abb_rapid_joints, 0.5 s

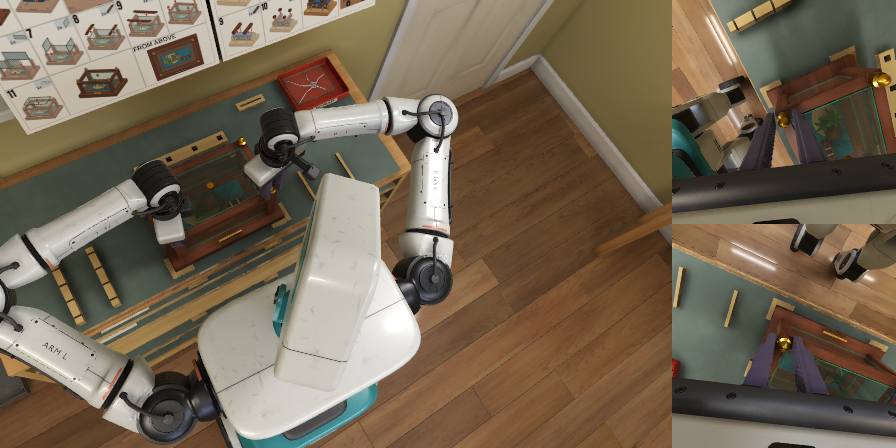R joints 104 34 -91 111 -77 92 -121, 394 -108 171, 0 0 -100, -32 95 0, 26. L joints 111 37 -99 116 -73 86 156, 377 122 170, 0 0 -100, 98 -20 0, 26. Torso joints 385. Base. Camera -20 146 1237, 24 -30 -92, -45 -87 17
T_ROB_R: MoveAbsJ [103.7,33.8,-90.6,111.2,-76.7,92.2,-121.1], vmax, fine, tool0;
T_ROB_R: g_MoveTo 25.8;
T_ROB_L: MoveAbsJ [111.4,36.9,-98.7,116.1,-72.8,86.5,156.1], vmax, fine, tool0;
T_ROB_L: g_MoveTo 26.5;
Set_torso [384.7];
Set_base [0.0,0.0,0.0];

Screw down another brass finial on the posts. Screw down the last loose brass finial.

T_ROB_R: MoveAbsJ [103.7,33.7,-90.6,111.1,-76.7,92.4,-121.9], vmax, fine, tool0;
T_ROB_R: g_MoveTo 0.0;
T_ROB_L: MoveAbsJ [111.4,36.8,-98.6,116.1,-72.8,86.5,156.9], vmax, fine, tool0;
T_ROB_L: g_MoveTo 0.5;
